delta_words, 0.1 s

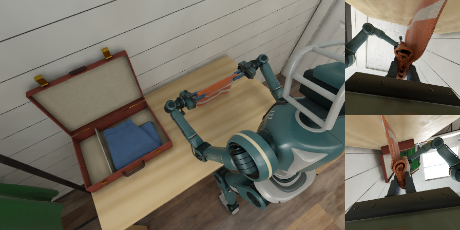R 300 826 783, -87 14 -47, 48 1 -88, 15. L 95 828 667, 87 14 48, -48 -1 88, 21. Base. Camera 1006, -8 84 54, 100 9 0

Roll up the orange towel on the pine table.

R down 1 away 1 tipaway 9 ccw 2 tipleft 5 close 5 L left 1 down 1 tipaway 9 cw 2 tipleft 4 close 2 B500500500
